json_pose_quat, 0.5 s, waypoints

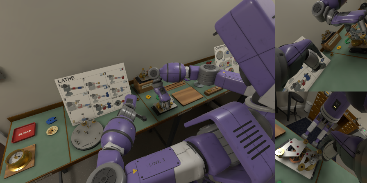R 443 75 77, -1 1 -100, -100 -9 1, 21, tips 15 29 125, 24 65 125, 6 65 125, -10 40 66. L 494 264 121, 41 -18 -89, -76 47 -44, 11, tips 15 -28 124, 16 -66 125, 7 -44 74, -10 -40 66. Base. Camera 1 477 713, 67 -33 -67, -44 -90 0
{"right": {"position": [0.443, 0.075, 0.077], "rotation": [0.001, 0.737, -0.676, -0.009], "gripper": 0.021, "thumb": [0.015, 0.029, 0.125], "index": [0.024, 0.065, 0.125], "middle": [0.006, 0.065, 0.125], "ring": [-0.010, 0.040, 0.066]}, "left": {"position": [0.494, 0.264, 0.121], "rotation": [0.136, -0.479, 0.847, -0.185], "gripper": 0.011, "thumb": [0.015, -0.028, 0.124], "index": [0.016, -0.066, 0.125], "middle": [0.007, -0.044, 0.074], "ring": [-0.010, -0.040, 0.066]}, "base": [0.000, 0.000, 0.000]}

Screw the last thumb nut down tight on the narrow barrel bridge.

{"right": {"position": [0.444, 0.074, 0.076], "rotation": [0.002, 0.741, -0.671, -0.001], "thumb": [0.015, 0.028, 0.125], "index": [0.024, 0.065, 0.126]}, "left": {"position": [0.495, 0.264, 0.121], "rotation": [0.135, -0.479, 0.848, -0.184], "index": [0.015, -0.066, 0.125]}}
